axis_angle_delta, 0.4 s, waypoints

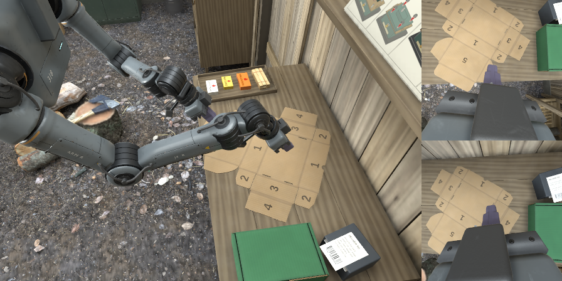R 705 -174 253, 58 10 -81, 17 -98 0, 0. L 503 -35 253, 58 -11 -81, -18 -98 0, 0. Base. Camera 434 -738 989, 4 65 -76, 99 -12 -5

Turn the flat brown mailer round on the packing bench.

right position: 0.0 0.0 -9.9
left position: 0.0 0.0 -10.0; gripper: 0.0
